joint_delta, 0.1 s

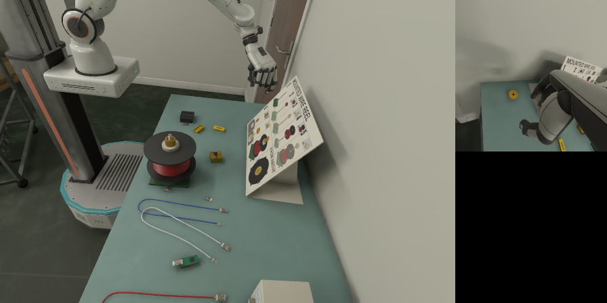R joints -6 39 81 -52 46 64, 803 9 141, 2 5 -100, 74 -67 -2, 42, tips 21 23 172, 22 110 173, 9 62 105, -14 57 93, -31 55 85. Torso joints 534. Base. Camera 622 -957 574, 6 75 -66, 99 2 11

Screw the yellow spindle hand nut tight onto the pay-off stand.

R491603379473546504499t500500500m500500500r500500499l500500500 B500500500
